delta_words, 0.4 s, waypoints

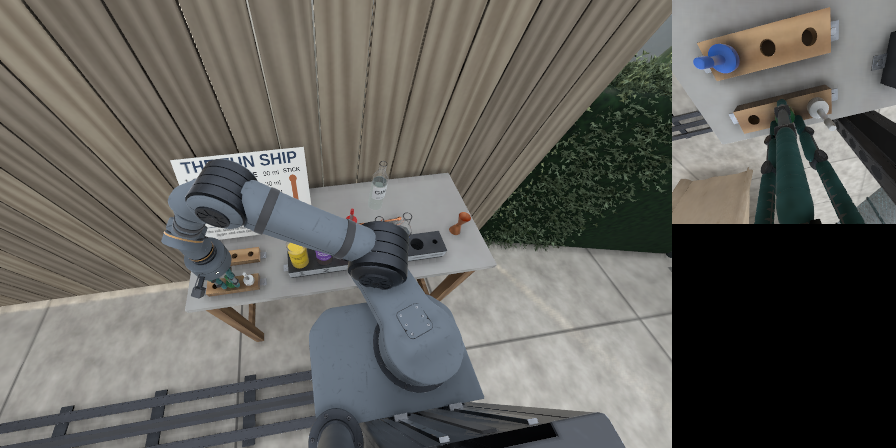R -337 792 294, 0 100 0, 79 0 62, 30. Camera 839, 0 84 54, 100 0 0

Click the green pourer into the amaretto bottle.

R right 2 up 33 close 12
